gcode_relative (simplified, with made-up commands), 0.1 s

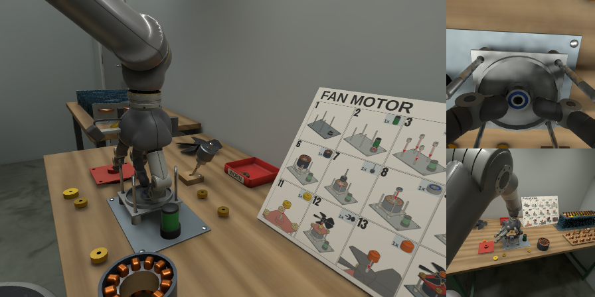R 446 -407 844, 1 3 -100, 13 99 3, 24, tips 0 -25 158, 30 122 159, 0 23 160, -30 122 159. Camera 223 -852 1111, 66 67 -33, 73 -69 5

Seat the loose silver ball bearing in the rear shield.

G91 G1 X0.0 Y0.0 Z0.0 A0.0 B0.0 C0.0 S30.3
